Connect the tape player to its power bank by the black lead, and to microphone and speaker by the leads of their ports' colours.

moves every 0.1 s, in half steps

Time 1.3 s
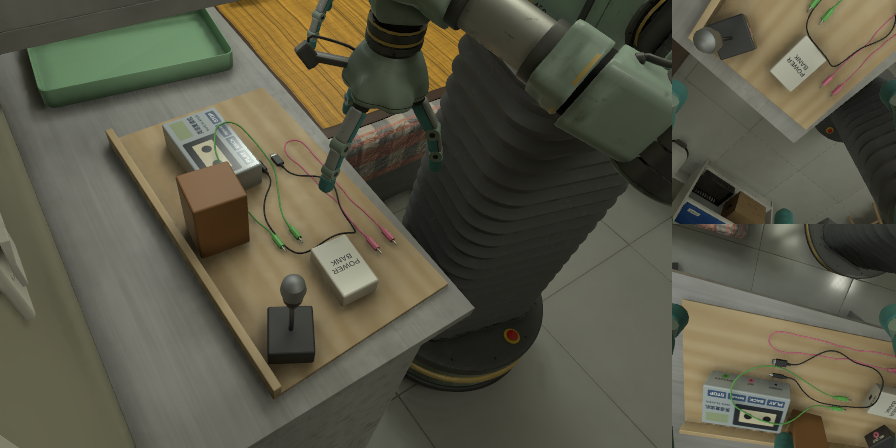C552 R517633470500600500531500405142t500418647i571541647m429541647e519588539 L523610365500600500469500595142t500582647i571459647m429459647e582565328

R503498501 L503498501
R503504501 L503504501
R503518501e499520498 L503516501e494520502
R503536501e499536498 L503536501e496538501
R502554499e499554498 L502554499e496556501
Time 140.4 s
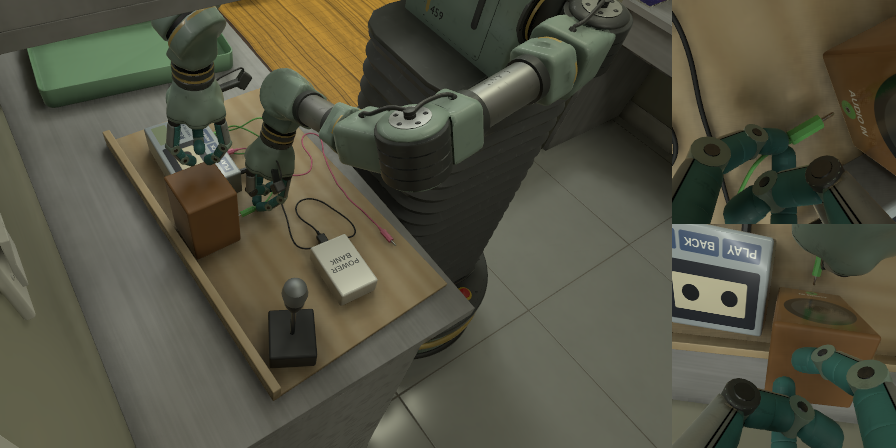C552 R460655402495600497523498403023t500528602i514507646m486508646e473596472 L482691407478596481427471438012t500471602i507499643m495497642e539611369

R487508436503578492500
R492508454502558495500
R497504475501534497500
hold
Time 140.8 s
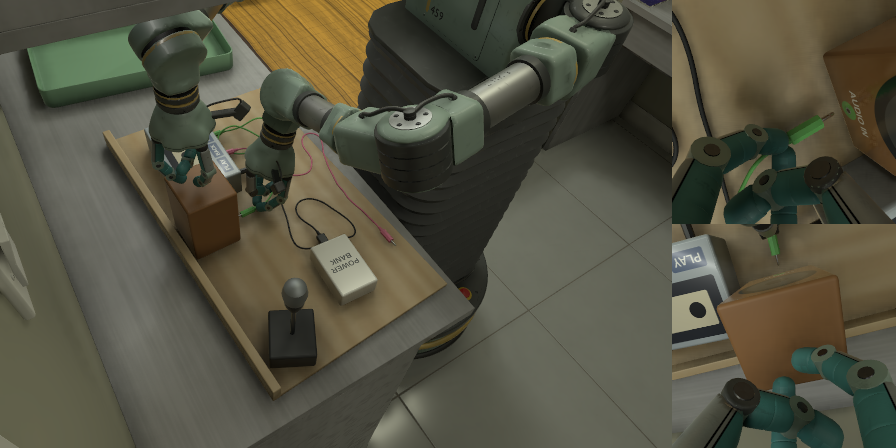C552 R458657392500600501483500401023t500528602i514507646m486508646e482598459 L482691407478596481427471438012t500472602i507499643m495497642e539611369

R501498502
hold
hold
hold
hold
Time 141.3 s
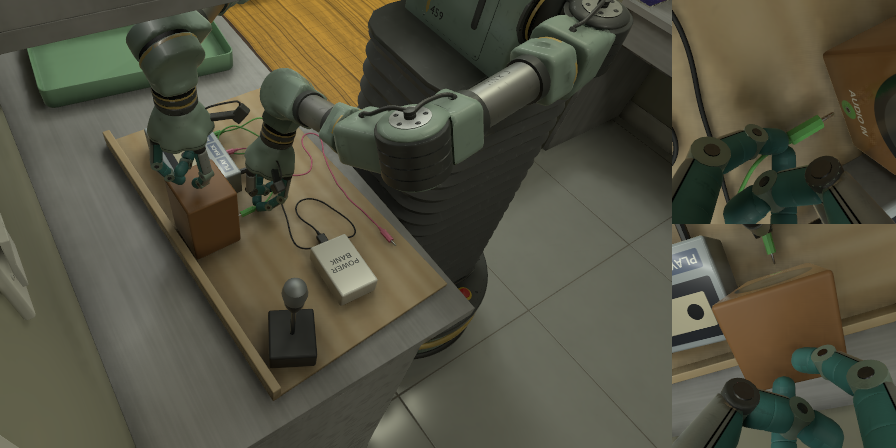C552 R457657392500600501480501402023t500528602i514507646m487508646e483598458 L482691407478596481427471438012t500471602i507499643m495497642e539611369

hold
R505498507 L501498502
hold
hold
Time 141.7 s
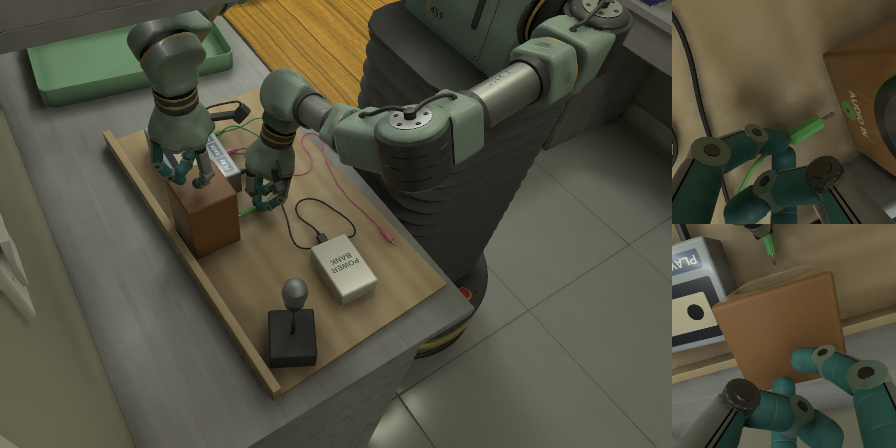C552 R457657392500600501480501402023t500528602i514507646m487508646e482598458 L482691407478596481427471438012t500472602i507499643m495497642e539611369

hold
hold
R503506503 L497496503494498507500
R503514503 L493496505492498512500
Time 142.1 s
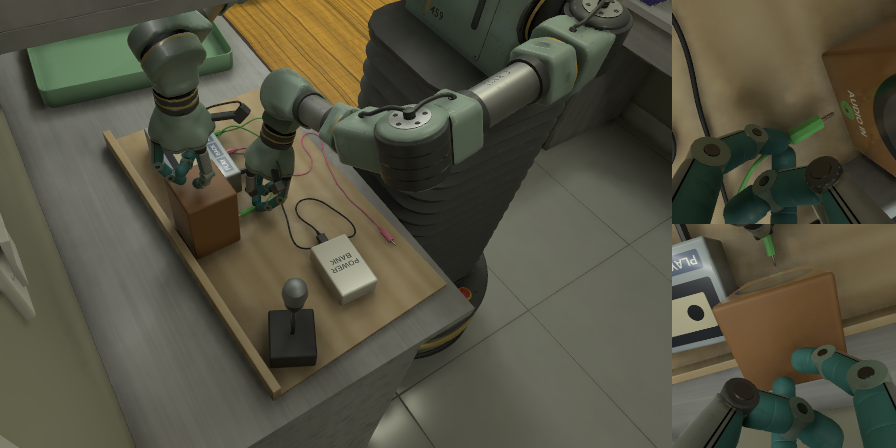C552 R457658392500600501480501402023t500528602i514507646m487508646e482598458 L482691407477595480428469438012t500471602i507499643m495497642e539611369

R503524503 L494496507492498512500
R503524503
R503518501
Ri500501501m500501501
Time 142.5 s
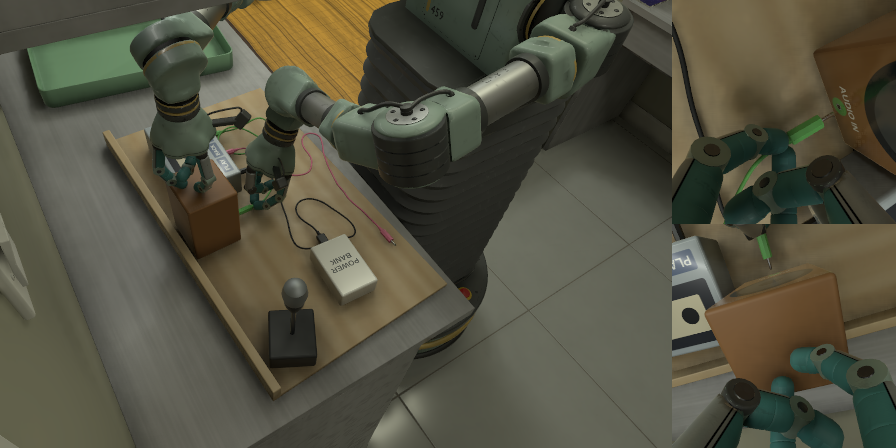C552 R458660392500600500480500402023t500528602i514506646m486507646e482600458 L481691408473594477430465438012t500471602i507499643m495497642e538611370

R501512504i500503502
Ri499505503m500504503
Ri499507503m500506503
Ri498510504m500508504
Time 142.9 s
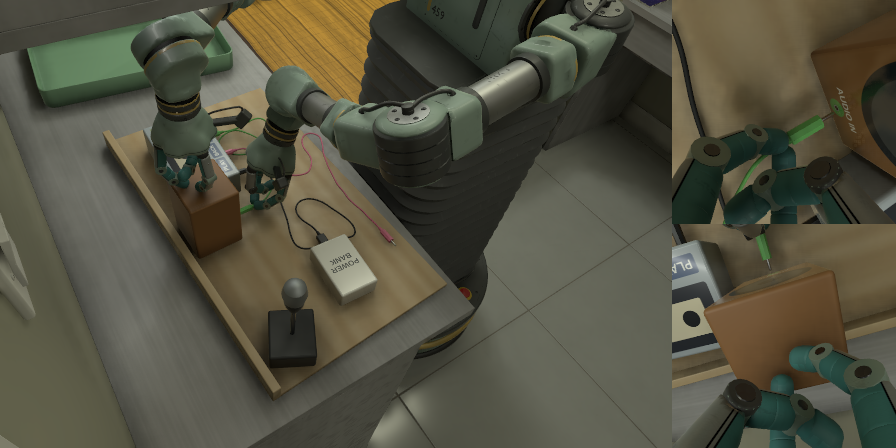C552 R458660392500600500480500402022t500528602i514506647m488506647e483600458 L481691408473593477430464438012t500471602i507499643m495497642e538611370

Ri498512503m499510503
hold
L499500498
hold
L499500496
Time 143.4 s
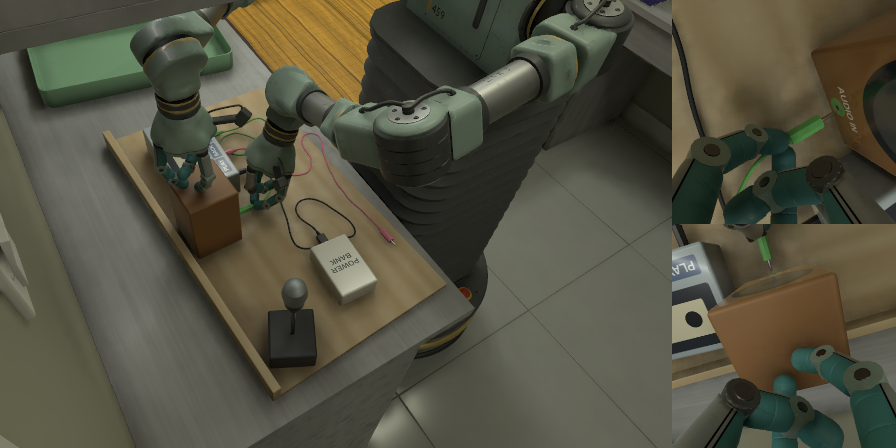C552 R458660392500600500480500402023t500528602i513508648m488508648e483600458 L481691408473593477430464438012t500471602i507499643m495497642e538611370

L499500498
hold
hold
hold
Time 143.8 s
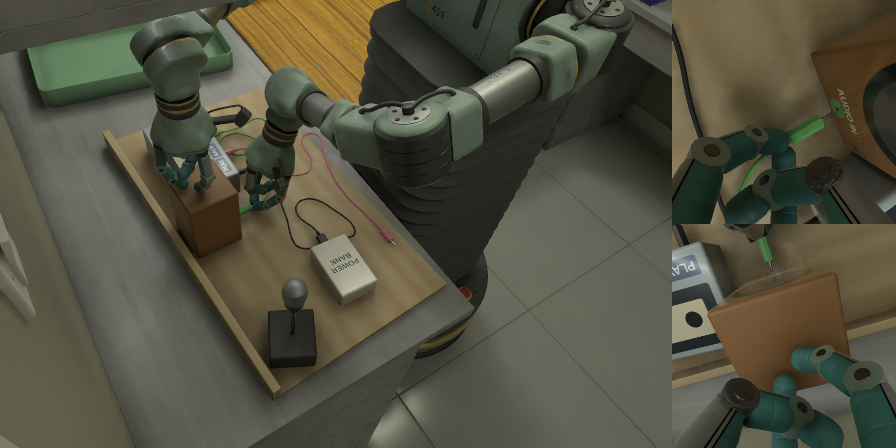C552 R458660392500600500480500402023t500528602i513508648m488508648e483600458 L481691408473593477430464438012t500472602i507499643m495497642e538611370

hold
L497498499499498503500
L497498497497496503500
L494498496
L493498494
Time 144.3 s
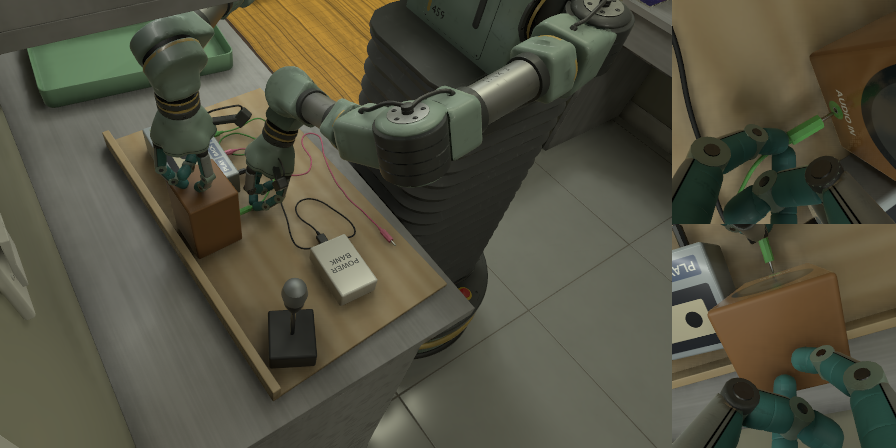C552 R458660392500600500480500402023t500528602i513508648m488508648e483600458 L481691407472593476431463437012t500471602i507499643m495497642e538611371

L491498495
L491498495
hold
hold
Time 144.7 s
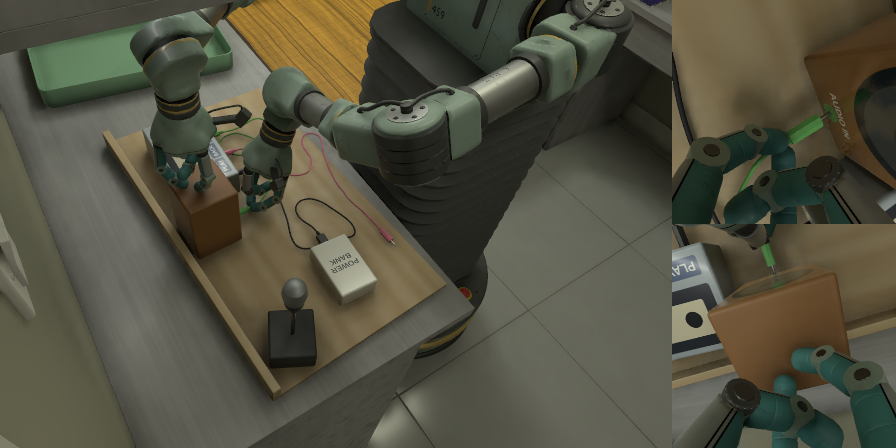C552 R458660392500600500480500402023t500528602i513508648m487508648e483600458 L479691407472593476432463437012t500472602i507498643m495496642e538611371

hold
hold
R501522502 L495500493499500503500
R503526501 L489500489
R503526503 L486498486497498503500
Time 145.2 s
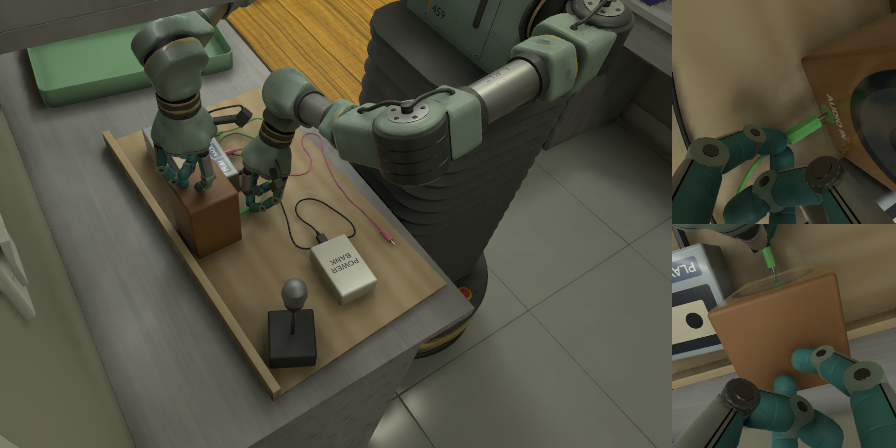C552 R458660392500600500480500402023t500528602i513508648m487508648e483600458 L479691406471593475432462438013t500471602i508497643m495495643e538611371

R503526503 L483496485497498503500
R503526503i501500498m499499498 L483496483497500503500
R506526504i502499497m499498497 L483496485498500505500
Ri502498497m499497496 L483494483
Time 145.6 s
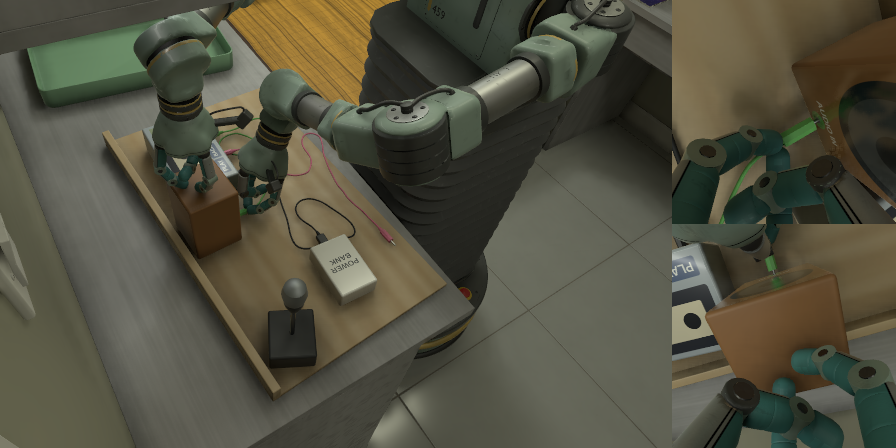C552 R458660392499600500480499402024t500528602i513507645m486508645e482600459 L477691405470592474432461438016t500472602i508494644m496492643e538611371

R507522508i502499499m500497498 L480492482496500506500
R510518509i502500502m501497501 L480492482496500506500t500500499
R511516511i501499504m506496502 L477492481i490507494m508511493
R511518511 L477492479496500506500
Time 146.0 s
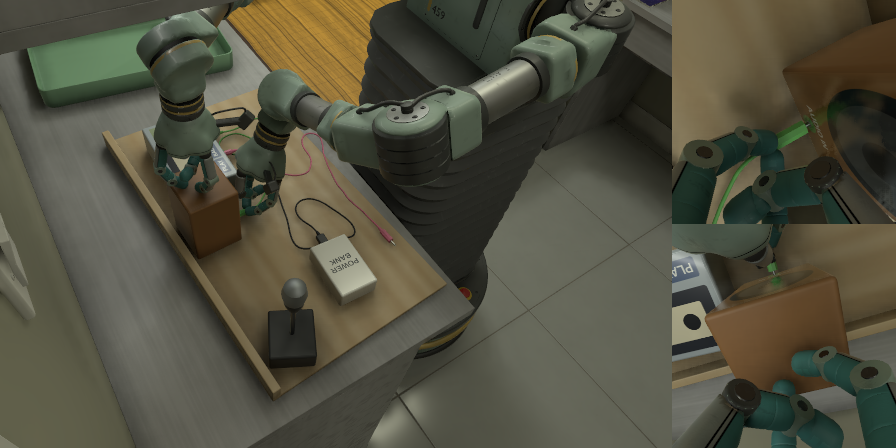C552 R458660392498600499480499402024t500528602i512508645m485509646e481600460 L476690404469591474433459438020t500472602i509491645m496488643e538611371

R511520511 L474492478494500507500i490508494m508512493
R513522510 L474492478
R513524510i503498501m503497500 L474494478t500500501
R513524510i505496501m504495499 L479496480
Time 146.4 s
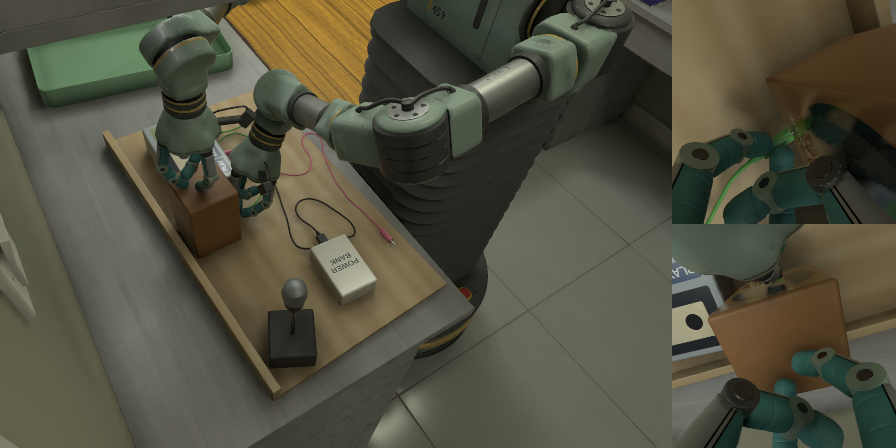C552 R459660393497600499480498402024t500528602i511509646m485510647e480600461 L473689401467590472434457439013t500471601i509491645m499498639e537610371

Ri507495501m506493498
R507524506i508495502m507491498 L501504502t500503503
R503522501i509496502m509489497 L513508510t500506503
R497516499i508498502m510487496 L523510519t500510506
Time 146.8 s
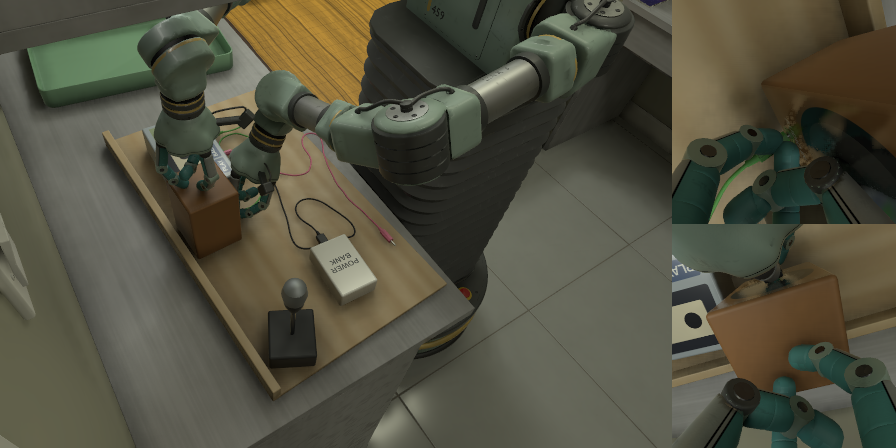C552 R458660392498600499480499402023t500528602i515504646m487507647e480600461 L473689401466589471434455439010t500473602i508495644m499502638e537610371

R497508499 L529512525t500511507
R501506502 L528508526502500499500t500502498
R500504504i496511502m493510502 L523504521t500495495
Ri494517503m492511503 Lt500492494
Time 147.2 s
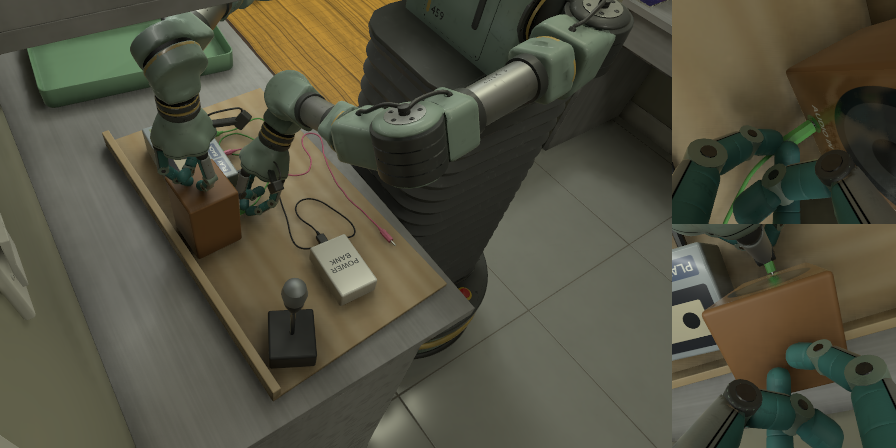C552 R458660392500600500480500402018t500528602i515503645m491503645e482600458 L477691405466590472434456439007t500476602i508495644m499502638e538611371

Ri495517504m493509503 L507500506t500494498
Ri496518503m495504502 Lt500497501
Ri500516504m495504503
Ri504515504m495503502
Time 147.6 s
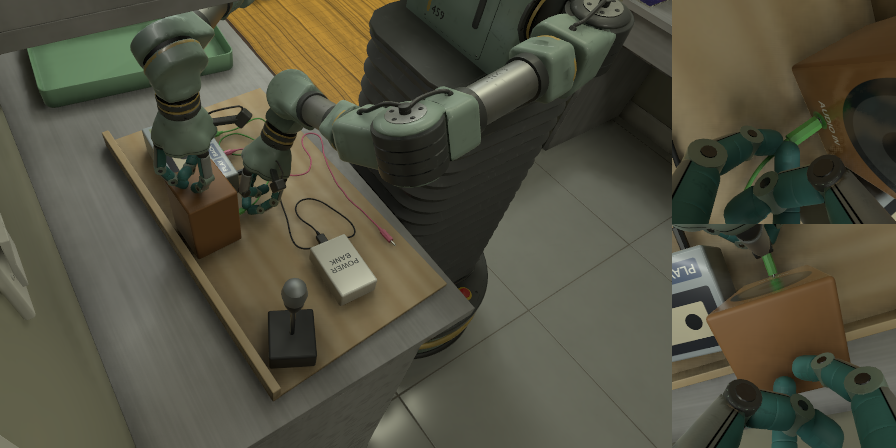C552 R458660392500600500480500402023t500528602i508512647m487509647e483600458 L478691405466590472434456439010t500472602i508495644m499502638e538611371

Ri509510504m495502502
Ri515504504
R501518502i519499503m497500501 L495498498498500501500
R503526503i521493501m499498500 L491496493497500503500t500500499
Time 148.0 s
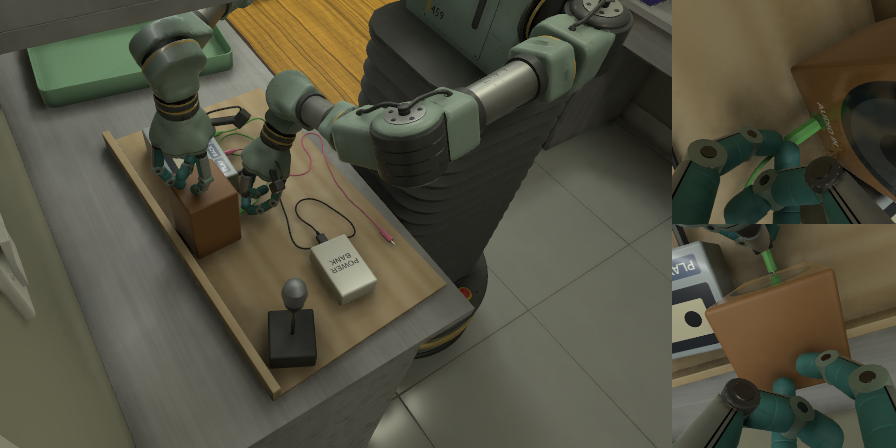C552 R457660392500600500480500402025t500528602i512512646m486508647e483600458 L477691405466590472434456439010t500472602i507495644m499502638e538611371

R509528505i520491501m500498500 L488494492
R512526508 L487492490498500505500
R514524509i497498502m499502502 L487492490496500506500
R515524511i489498501m499503503 L487492490496500506500t500500501
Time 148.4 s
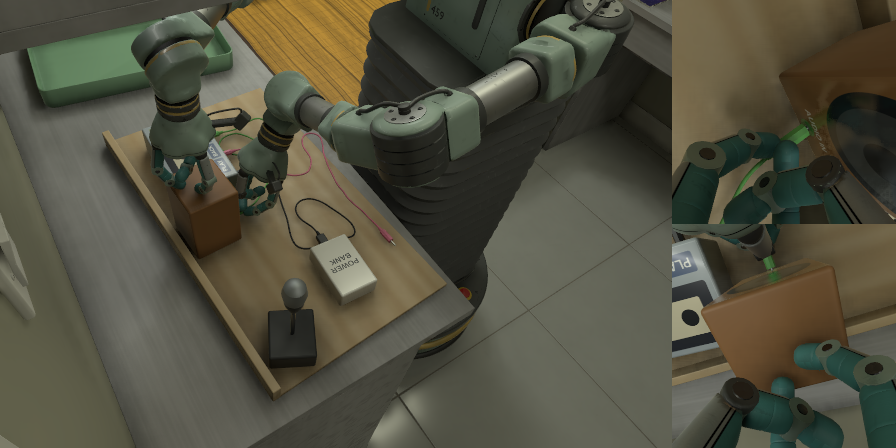C552 R457660392498600499480499402026t500528602i517507645m485507646e482600459 L476690403464588470435453440011t500472601i506491644m501502637e538611371

R515524511i487500501m499504504 L485492489496500506500
R511526511i487500500m503503503 L482494488496500506500
R509528512m507502502 L480494489496500506500
R511528511i494499499m510500500 L483496490496500506500
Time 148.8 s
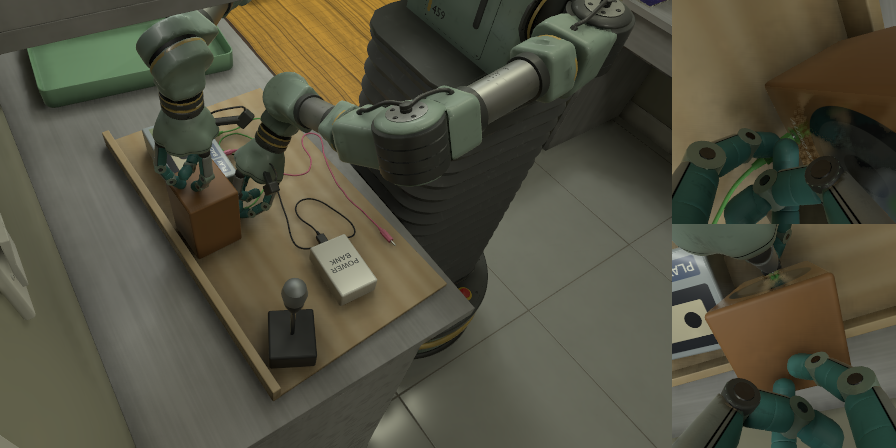C552 R458660392497600499480498402022t500528602i507508647m484509648e481600460 L473690401462587468437450441012t500472602i507492644m503503636e538611371

L486494493496500506500t500500499e497494503
R515530511 L486492493496500506500e495486504
L486492493e492482507
R517530510 L484490491t500502497e495482504
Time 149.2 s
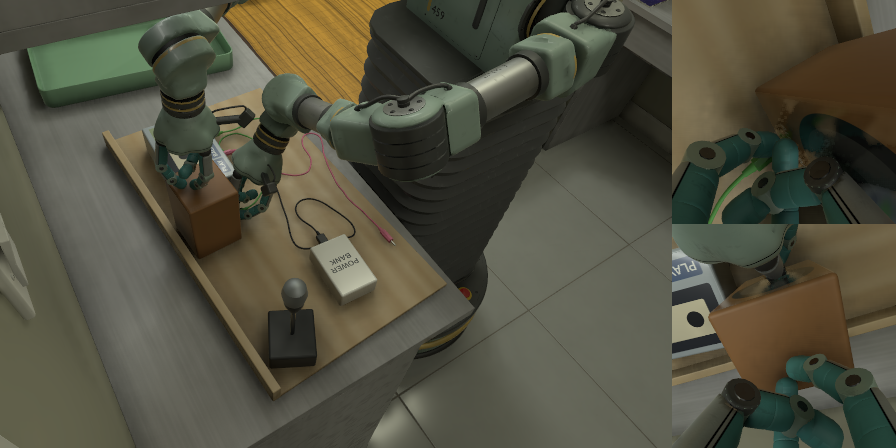C552 R458660393496600499480498402021t500528602i505508647m485511649e480600461 L472689400460585467438448442012t500471600i507492644m503503636e537609372

Ri508500500m502495497 L485490489t500504499e498484501
Rm502492495 L487490488t500506502
Rm503489494 Lt500508504
Ri505501500m509484492 Lt500510506
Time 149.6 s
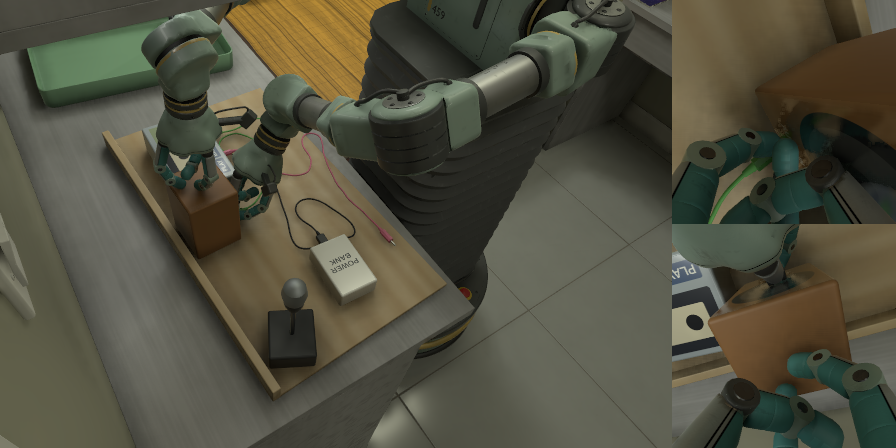C552 R459660393496600499480498402025t500528602i509507645m481512646e480600461 L472690400459585466438447442011t500473593i507493644m503503636e536608372

R512524508i509502502m511481494 L484490491t500510509
Ri516502505m507485498 L483490494502500499500t500510513
Ri525498508m508492500 L483492496t500509510
Ri528496508m508502502 Lt500507506
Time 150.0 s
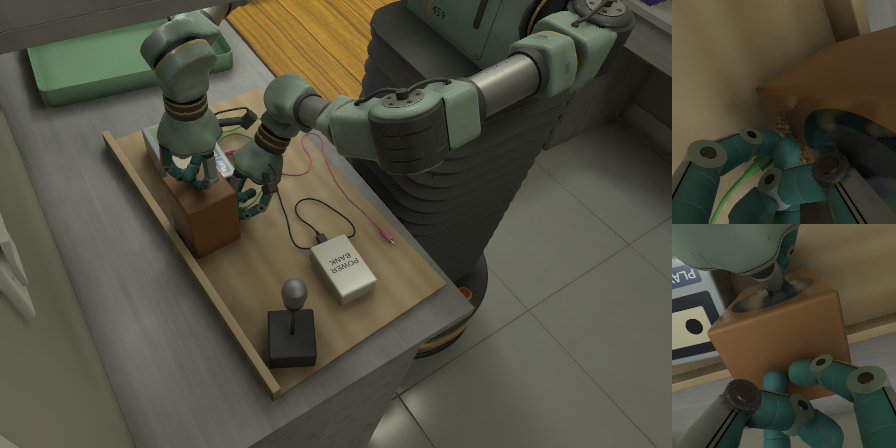C552 R459661393498600499480499402016t500528602i507509642m492497643e480600461 L472690401458584466438446443008t500478597i507494644m503504635e536608373

Ri529496507m504511504 L484490491t500505502
Ri528496506m498521506 L489488489t500502499
R509520501 L504490494t500500499
R505520496 L519496505t500498500
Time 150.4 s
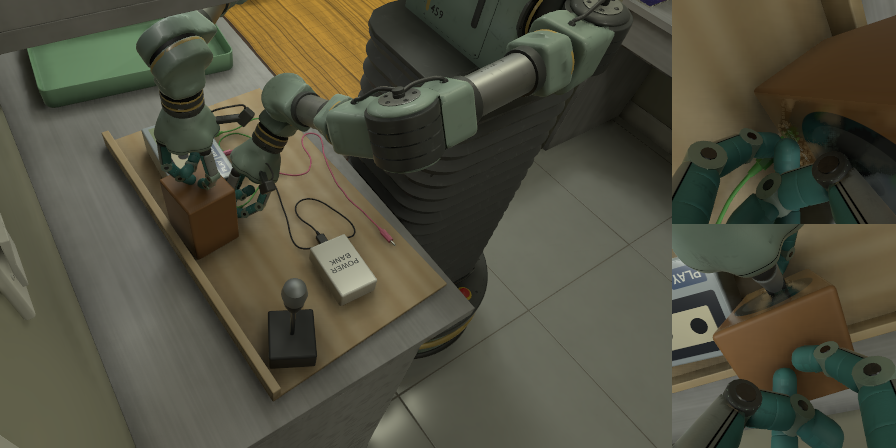C552 R458661394499600499479499402019t500528602i517505644m496505644e480600461 L471689401458584466438446443008t500477593i506493644m502504636e536608373

R500512489 L532504515t500496503
R498504490 L540512525t500494505
R499502492 L536512524t500496506
L527508519t500498506
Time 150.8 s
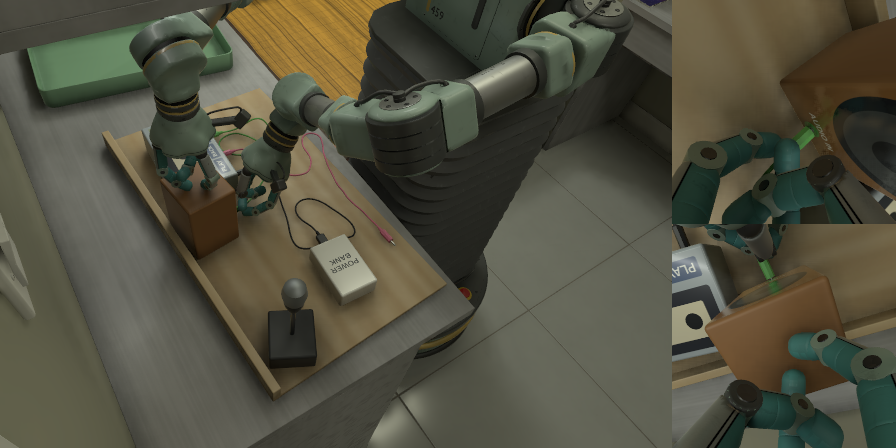C552 R457660392500600500480500402025t500528602i523499645m497510645e482600459 L475691403459585467438447442011t500472598i506493644m502504636e536608372

Rt500500499i485511502m481496502 L516504513
Ri482510502m480492501 Lt500500501
Rt500500499i482510502m481491500 Lt500500499
Ri482510500m482492499 Lt500500499
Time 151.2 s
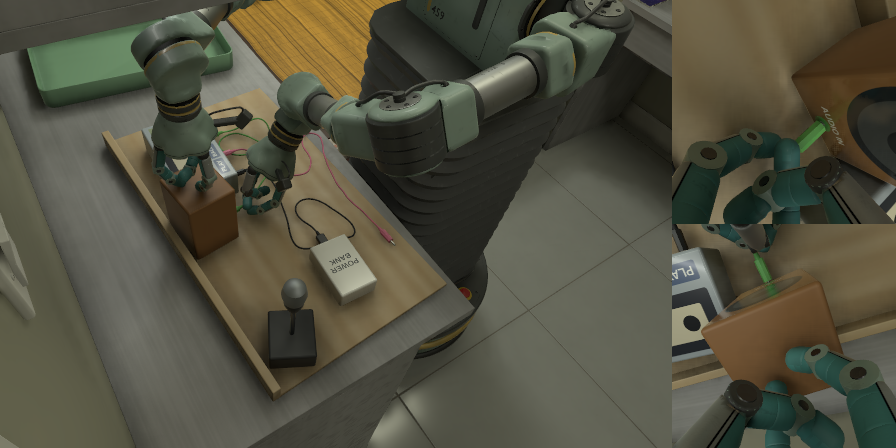C552 R458660392500600500480500402024t500528601i512503647m480504646e483600458 L478691405459585467438447442012t500472601i506493644m502504636e536609373

Ri487513499m494498500
Rt500500501i493515499m506504501 Lt500500501
Ri505515500m517509501 L501498502
Ri510504500m518510502
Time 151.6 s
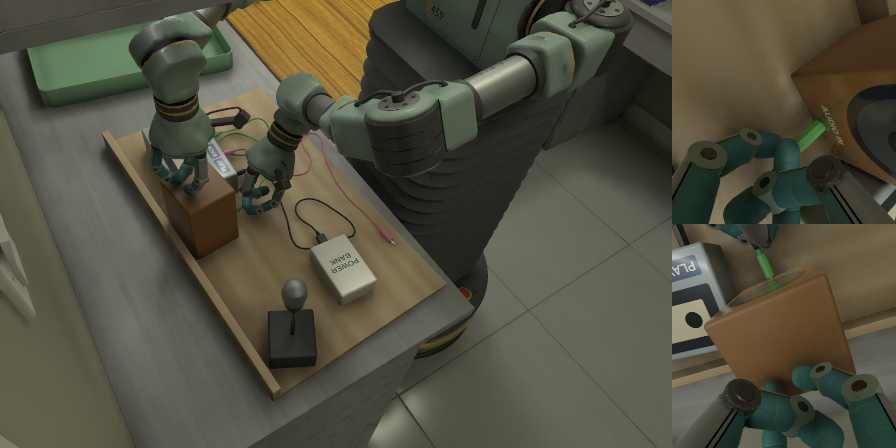C552 R457660392499600500480500402028t500528602i502515645m478502646e483600458 L477691405459585467438447442012t500472601i506493644m502504636e536609373

Ri517493500m518510501 L503496503t500500501
Ri517490500m518510499
Ri507492501m516511499
Ri499498501m509512499 Lt500500499
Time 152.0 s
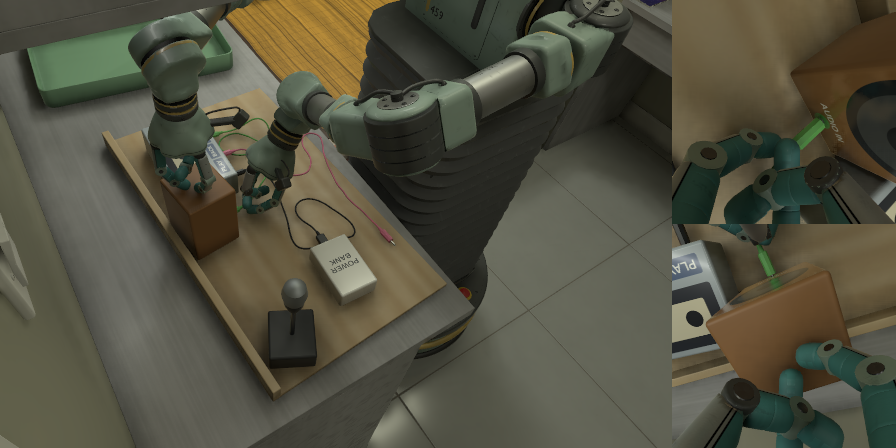C552 R457660392499600500480500402022t500528602i518508645m499510645e483600458 L477691405459585467438447442012t500472602i506493644m502504636e536609373

R509506501i494499501m498510501
Ri492500502m486502502
Ri490500501m482491500
Ri492501501m482491499 L501498502
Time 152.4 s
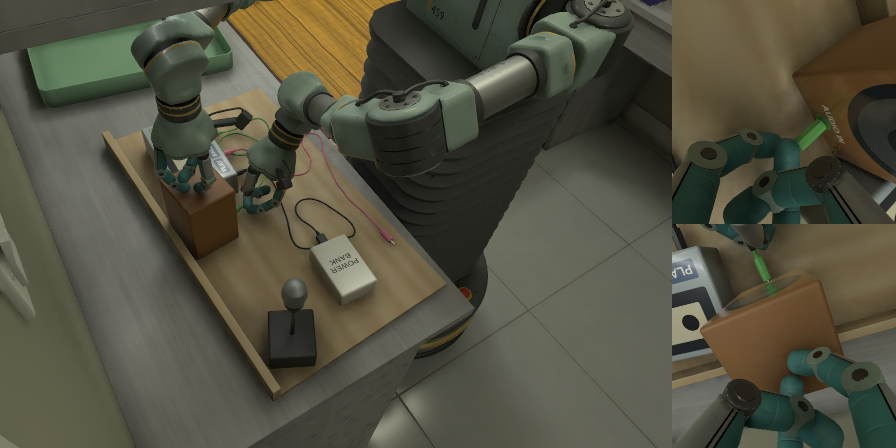C552 R458660391500600500480500402021t500528602i510506646m488510646e483600458 L478691405459585467438447442012t500472601i506493644m502504636e536609373

R499512507i496504502m483490499 L496498500498500501500t500500501
R497522508i500506502m496498501 L485496495497500503500
R497528510i505508501m504502502 L479494491496500506500
R497528510i509510501m508504502 L479494491496500506500
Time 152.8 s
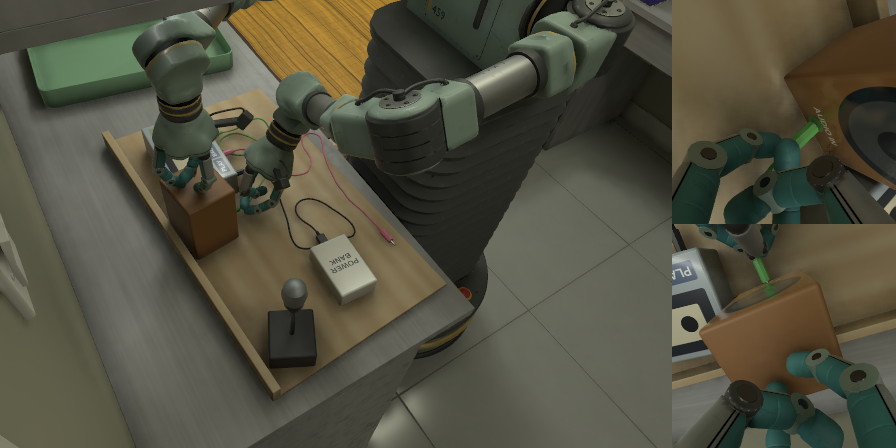C552 R458660392500600500480500402024t500528602i510507646m481506646e483600458 L476691404457584466439445443012t500472602i506493644m502504636e536609373

R500526511t500500498i509509500m509504501 L481494490494500507500
Rt500500499i511510502m512504502 L483494490495500509500t500500499
R509524507i509509503m514503500 L485494489495500509500
R513524506t500500501i505507505m514502500 L487492488495500509500
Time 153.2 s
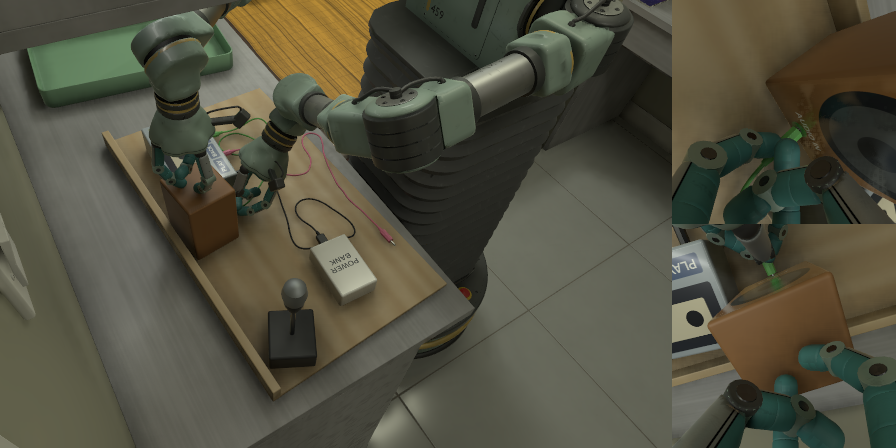C552 R457660393498600499480499402026t500528601i519511646m490508646e482600459 L473690403454581463441441444012t500472601i506493644m502504636e535609374

R519526505i496502503m510502501 L487492490495502509500
Rt500500501i489498501m506501501 L487492490495502509500
R519528505 L487492490495502509500t500500501
R519530505 L487492488494500507500e494488507
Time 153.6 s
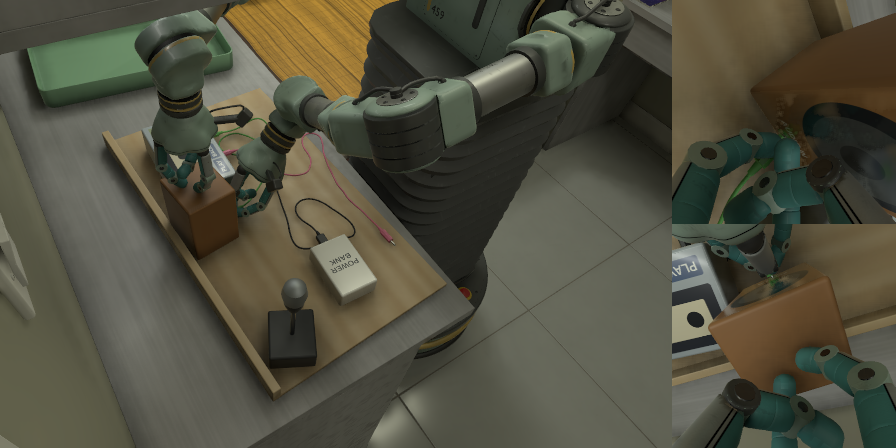C552 R457659393497600499480499402025t500528602i515510648m487508649e481599460 L471689401451578462443438446012t500472601i506493644m502504636e535609374

L487494488494500507500e490482513
R520530507i503497498m496500497 L487492488494500507500e487478516
R523530508i506497498m491501498 L486490486496500506500e494482507
Ri505499499m489501498 L483490483498500505500t500500499e497490503
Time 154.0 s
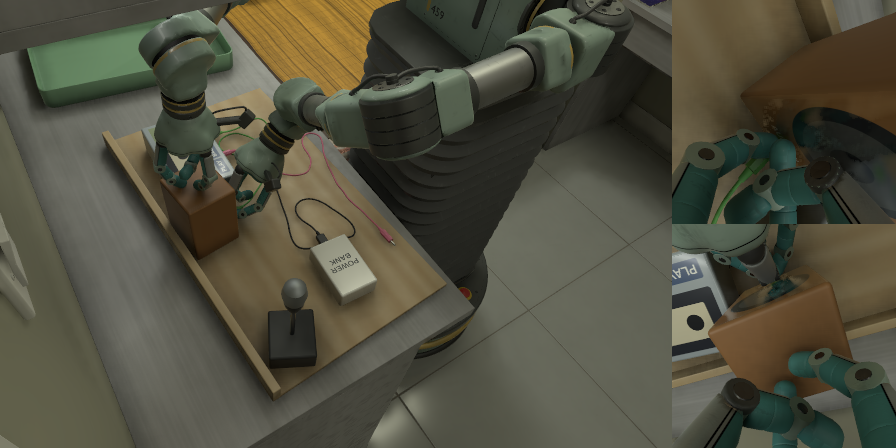C552 R458660393497600499480499402024t500528602i510507645m484510646e480600461 L470688400448575460445434448013t500472602i507491645m503501636e534606376

Ri507500502m495497499 L484490483
R511522506i509502505m501493501 L486492482
Ri511501506m507490502
Ri512501506 L491496482
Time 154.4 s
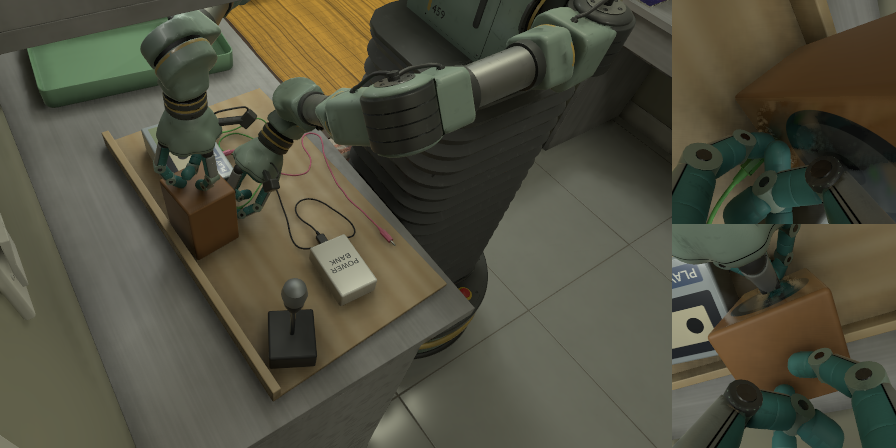C552 R459660393497600499480498402026t500528602i510506644m480512645e480600461 L469688400447575460445434448016t500472601i508488646m504497635e533605376

Ri514501506m507489501 L490496485t500500501
Ri515503506m506489501 L488496487
L487496490
R514528507
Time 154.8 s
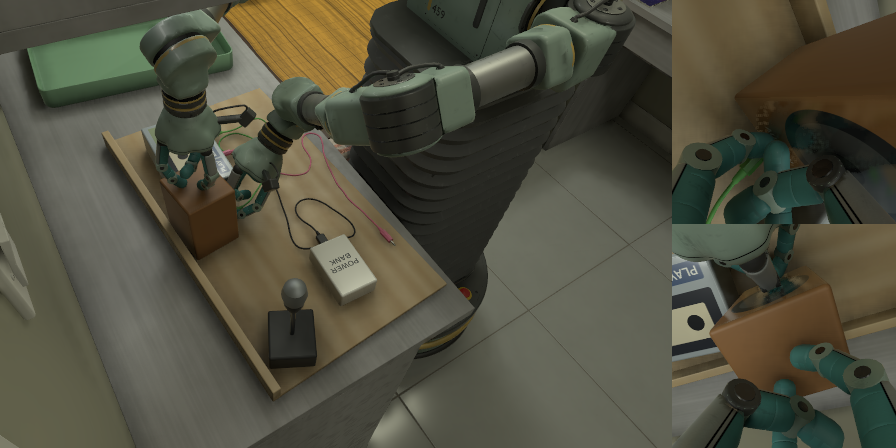C552 R458660393497600499480498402027t500528602i515506648m483510649e480600461 L469688400448575460445434448016t500472602i508488646m504497635e533605376

hold
L488496487t500500499
R510532504i496503497m506496495 L499500492
R505532502i493505496m507495495 L515508505e496494506
R500526500i492507495m509494494 L529514519e487488520
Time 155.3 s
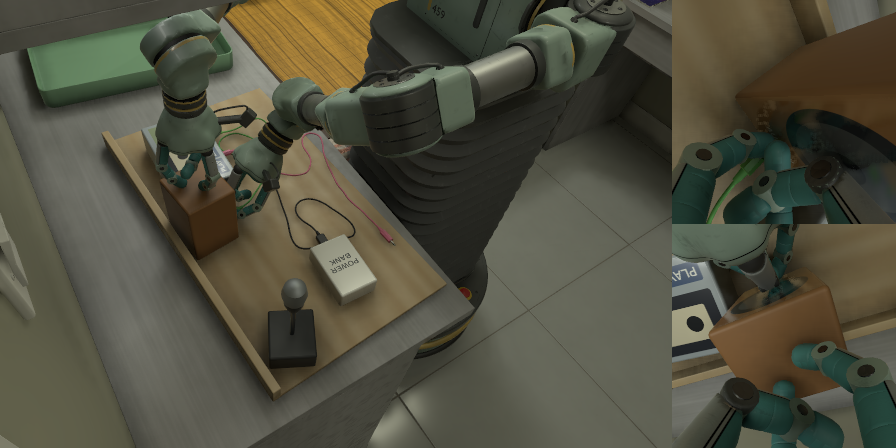C552 R459660393497600499480498402028t500528602i516506647m482510648e480600461 L469688400448575460445434448016t500472601i508488646m504497635e533605376

R497512497i491507496m514491493e514512481 L542518529e480478532
R501504497i495505499m514491495e520506475 L543518532t500500501e479480534
Ri501501504m510494500 L539512527e481484529
Ri508494505m496504505 L527504519e489490520
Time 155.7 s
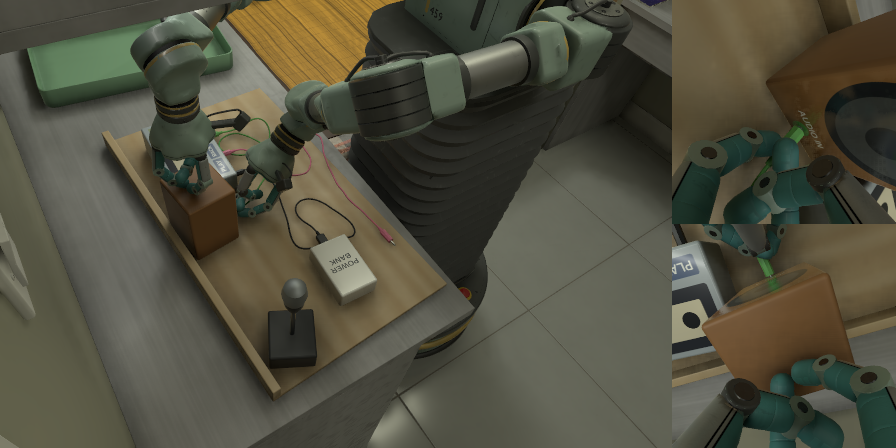C552 R457661392499600500480500402018t500528602i507511643m491504643e482600459 L474691404447574459446433449013t500472602i507494645m504503635e530601381

Ri512489504m492508506 L517502510
R508504503i516489505m485513507
Rt500500499i519490504m483516507 Lt500500499
Ri518497505m482518506
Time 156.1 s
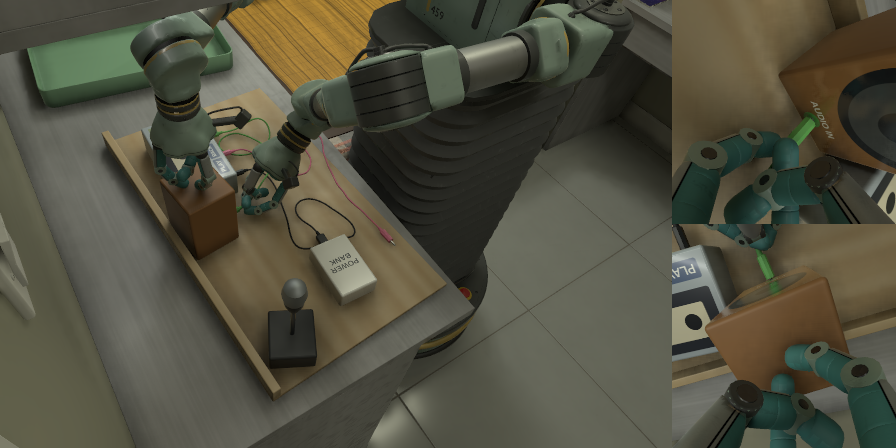C552 R458660392499600500480500402022t500528602i515501646m487507647e482600458 L476691405447574459446433449012t500472602i506493644m504503635e529600382

Ri515505505m483517505
hold
L500498500
Lt500500501
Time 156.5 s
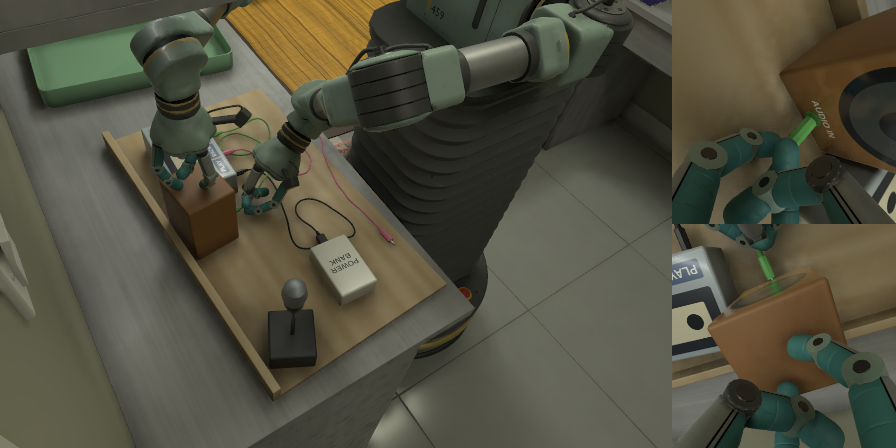C552 R458659392499600500480500402032t500528601i521500648m482514649e483599458 L476691405447574459446433449012t500472601i506493644m504503635e529600382

L499498498
hold
hold
hold
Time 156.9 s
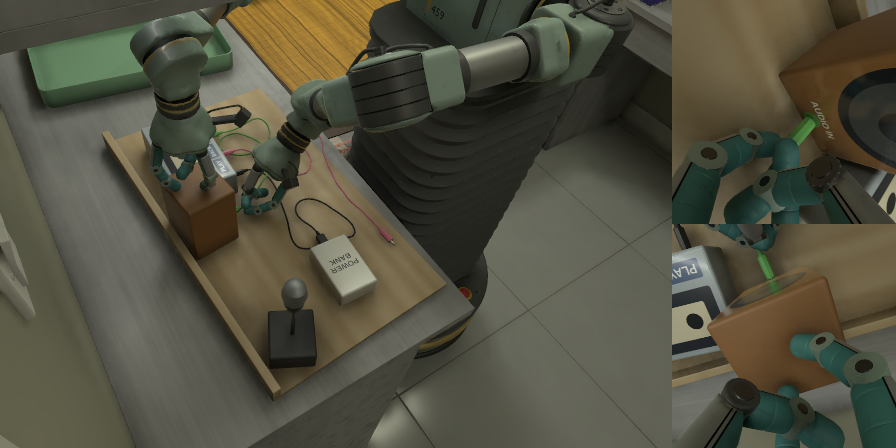C552 R458659392499600500480500402035t500528601i522501649m479516649e483599458 L476691405447574459446433448012t500472602i506493644m504503635e529600382

Rt500500501i488509497 Lt500500499
Ri483510494
Ri481509494 L500500500
Ri492503497 L500498500
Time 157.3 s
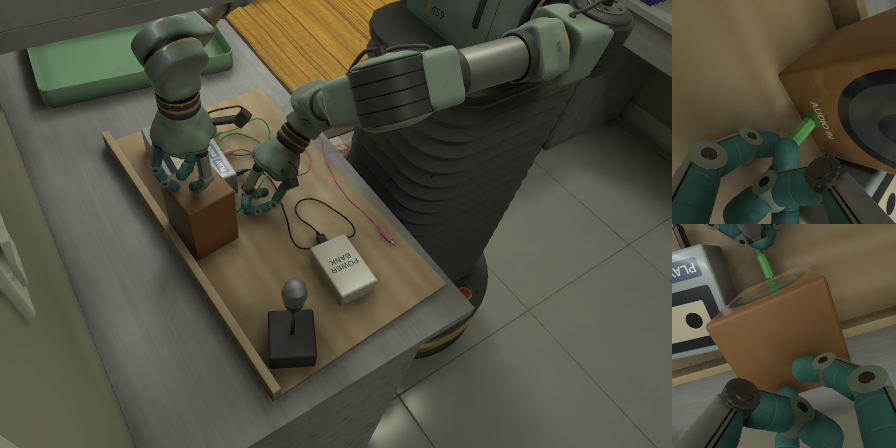C552 R457659392499600500480500402030t500528602i506511644m478517649e482599458 L476691405447574459446433448012t500472601i506493644m504503635e529600382

Ri503498501 L500490500
Ri507497503 L500482500502500499500t500500501
Ri507497503 L500480500514500498500
L502484499526502496500
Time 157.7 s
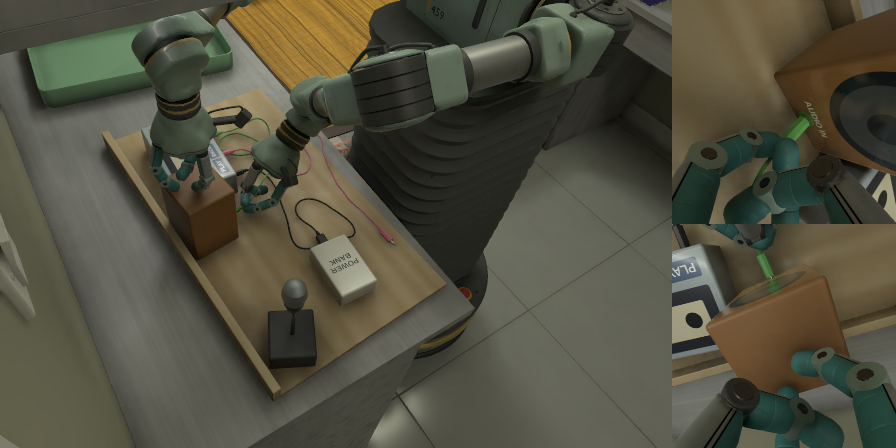C552 R457659392498600500480500402031t500528602i512508646m478517649e482599458 L476689405448576462446435446012t500472602i506493644m504503635e530599381

L502488499538504493500
L501490497543506494500
L501490497545506495500t500500499
L499490498543504495500
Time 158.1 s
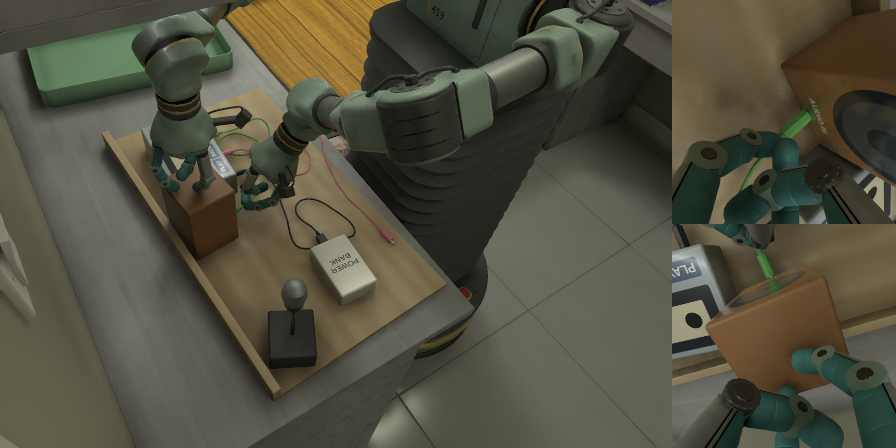C552 R457659392498600500480500402031t500528602i513508647m478516649e482599458 L476688406449583478443449436012t500472602i506493644m504503635e538600369

L500492500533504496500
hold
hold
Lt500500501
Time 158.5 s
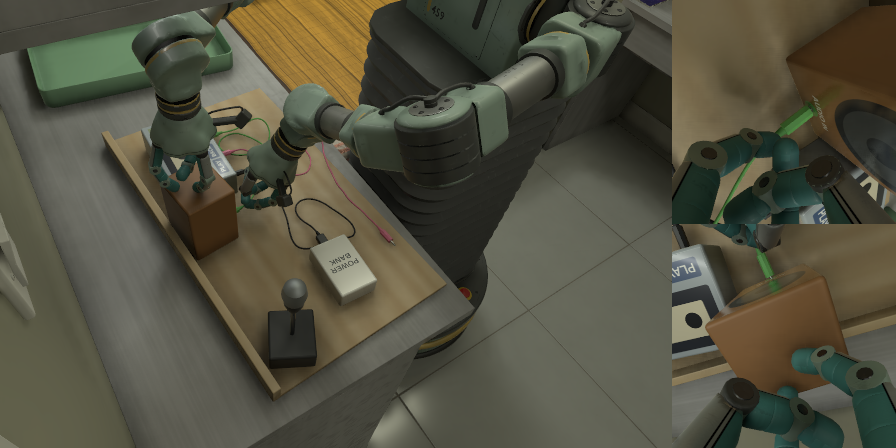C552 R457659392498600500480500402031t500528602i513508647m478516649e482599458 L476688406451587491440459431012t500472601i506493644m504503635e543602363

hold
hold
Li507499502m494495507
Lm484489511
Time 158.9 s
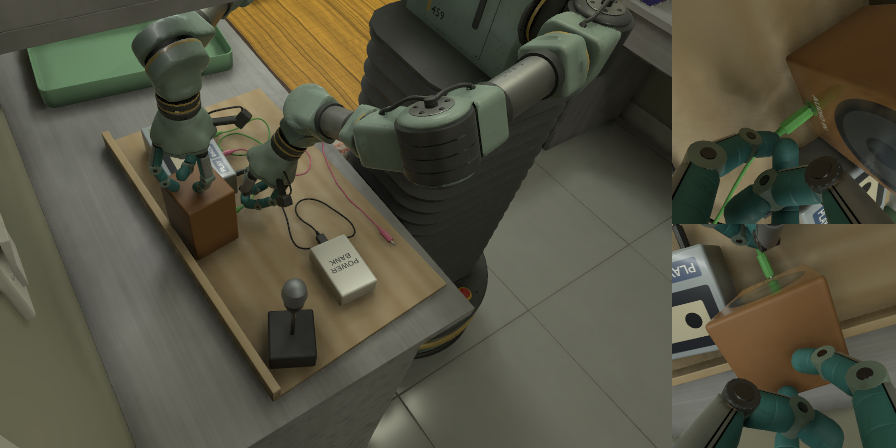C552 R457659392498600500480500402031t500528602i513508647m478516649e482599458 L476688406451587491440459431012t500472603i509492645m502502637e543602363

Lt500500499m484489511
Lm488492507
hold
hold
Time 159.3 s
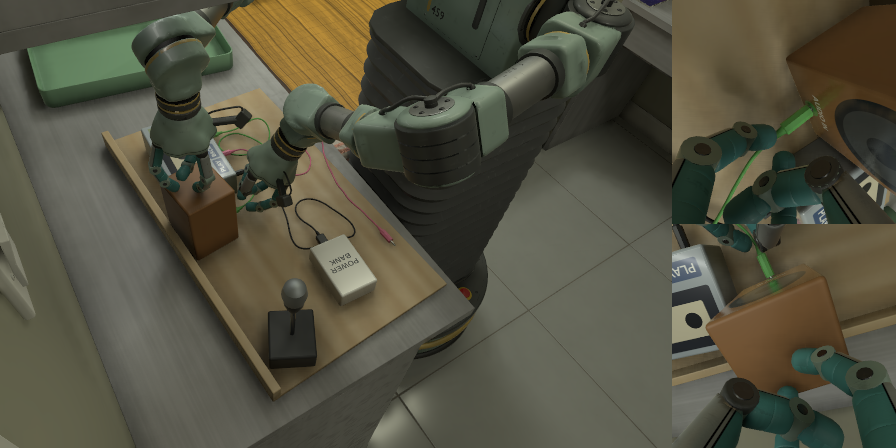C552 R457659392498600500480500402031t500528602i513508647m478516649e482599458 L476688406451587491440459431022t500472601i513492646m488493646e543602363

hold
Lt500500501
Lm499500500
hold
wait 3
